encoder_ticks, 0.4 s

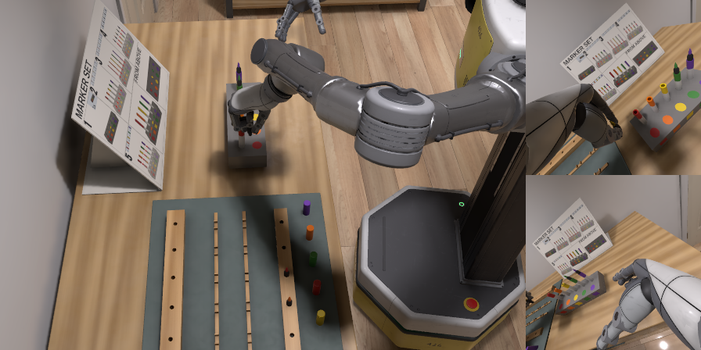R joints 30 81 -40 117 -87 28 -103, 526 -187 139, -2 90 -43, 91 -16 -38, 104, tips 9 -10 133, 25 112 135, 6 113 135, -11 113 131. L joints 106 69 -104 111 -108 55 -108, 607 203 164, -1 0 -100, -100 1 1, 0, tips 17 -39 134, 17 -63 135, 7 -47 72, -11 -45 64. Torso joints 660. Base. Camera 460 1104 1145, 8 -62 -78, -99 -13 0
2390,2968,1597,3385,1060,2372,872,104,9,-10,133,25,112,135,6,113,135,-11,113,131,3259,2838,870,3310,818,2670,818,0,17,-39,134,17,-63,135,7,-47,72,-11,-45,64,660,0,0,2048

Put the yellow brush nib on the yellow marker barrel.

2388,2968,1596,3385,1060,2370,871,104,9,-10,133,25,112,135,7,113,135,-11,113,131,3257,2687,904,3210,840,2650,793,0,17,-44,133,18,-60,134,7,-47,73,-11,-45,64,661,0,0,2048
